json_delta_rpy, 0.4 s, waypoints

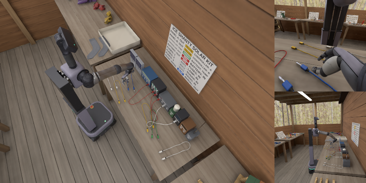R 424 -217 852, -32 -62 -72, -89 46 0, 15, tips 12 20 104, 13 58 105, 6 36 62, -8 34 56. Base. Camera -206 -997 2340, 37 36 -86, 71 -71 1

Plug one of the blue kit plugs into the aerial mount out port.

{"arm": {"position": {"x": -7.4, "y": -37.4, "z": -31.1}, "rotation": {"roll": 0.0, "pitch": -0.2, "yaw": 0.0}, "thumb": {"thumb_x": 0.1, "thumb_y": 0.0, "thumb_z": 0.0}, "index": {"index_x": 0.0, "index_y": -0.1, "index_z": 0.0}, "middle": {"middle_x": 0.0, "middle_y": 0.1, "middle_z": 0.2}, "ring": {"ring_x": 0.0, "ring_y": 0.0, "ring_z": 0.1}}, "base": {"forward": 0.0, "left": -0.1, "turn_left": 0.0}}
